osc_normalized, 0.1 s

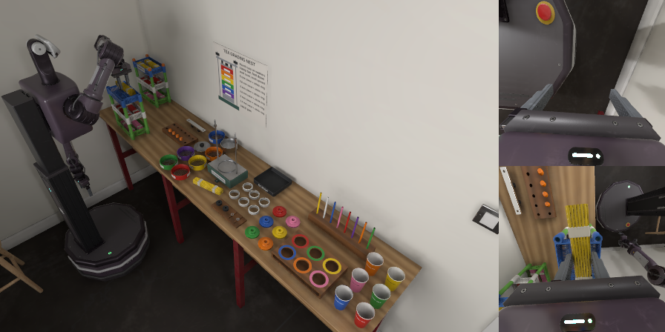R 441 57 1143, 1 0 -100, -100 10 -1, 35. L 74 294 392, 0 0 -100, 0 100 0, 110. Base. Camera -443 -1684 2101, 57 50 -66, 66 -75 0

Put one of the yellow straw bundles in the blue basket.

[0.000, 0.000, 0.000, 0.000, 0.000, 0.000, 0.41, 0.000, 0.000, 0.000, 0.000, 0.000, 0.000, -1.00, 0.034, 0.079, -0.027]
